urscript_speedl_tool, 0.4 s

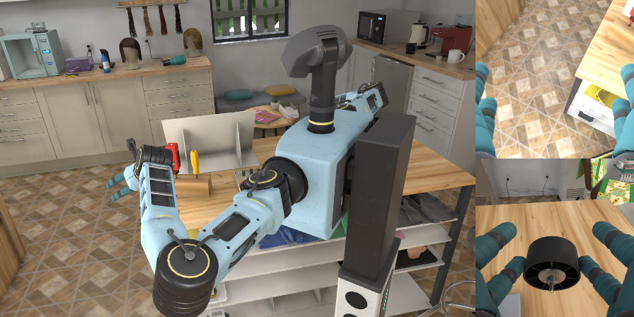R 547 613 1465, 94 34 -4, -2 -8 -100, 66, tips 19 -41 131, 19 41 131, -19 30 131, -19 -36 132. L -309 477 808, -48 61 63, 80 0 60, 112, tips 19 66 131, 19 -66 131, -19 -66 131, -19 66 131. Base. Camera 793, -3 46 89, 100 6 0

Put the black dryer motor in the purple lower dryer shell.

speedl(in_tool([0.002, -0.003, 0.002, -0.03, 0.02, 0.02]), a=5) # right
rq_move(104) # right
set_thumb([0.000, 0.000, 0.000]) # right
set_index([0.000, 0.000, 0.000]) # right
set_middle([0.000, 0.000, 0.000]) # right
set_ring([0.000, 0.000, 0.000]) # right
speedl(in_tool([0.000, 0.001, 0.000, 0.00, 0.00, 0.00]), a=5) # left
rq_move(0) # left
set_thumb([0.000, 0.000, 0.000]) # left
set_index([0.000, 0.000, 0.000]) # left
set_middle([0.000, 0.000, 0.000]) # left
set_ring([0.000, 0.000, 0.000]) # left
set_base([0.000, 0.000, 0.000])
